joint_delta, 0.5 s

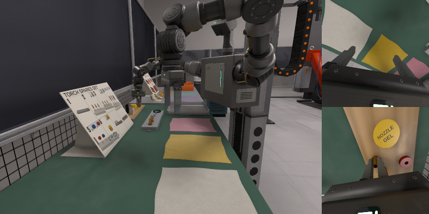R joints 112 54 -132 78 -69 17 -139, 531 -541 33, 1 0 -100, 95 -32 0, 13. L joints -41 139 44 101 -74 33 140, 504 383 216, 0 0 -100, 0 -100 0, 110. Torso joints 676. Base. Camera 667 945 349, -21 -95 -23, -97 22 -3

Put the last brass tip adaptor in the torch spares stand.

R557497503500442522486487 B500500500
